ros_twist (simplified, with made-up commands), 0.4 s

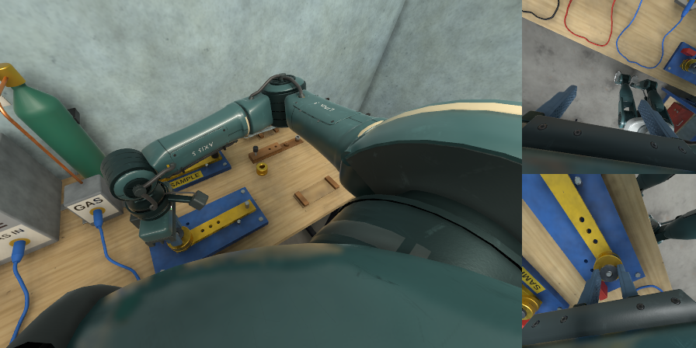R 359 -29 74, 0 0 -100, -90 43 0, 30. L 259 327 326, 0 0 -100, 0 -100 0, 110. Base. Head -41 50. Camera 87 -50 512, 49 -42 -77, -66 -76 0

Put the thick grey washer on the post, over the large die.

right_twist: {linear: {x: 0.000, y: 0.000, z: -0.022}, angular: {x: 0.00, y: 0.00, z: 0.00}}
right_gripper: {position: 0.000}
left_twist: {linear: {x: 0.000, y: 0.000, z: 0.000}, angular: {x: 0.00, y: 0.00, z: 0.00}}
left_gripper: {position: 0.110}
cmd_vel: {linear: {x: 0.000, y: 0.000}, angular: {z: 0.000}}
head: {pan: 0.00, tilt: 0.00}
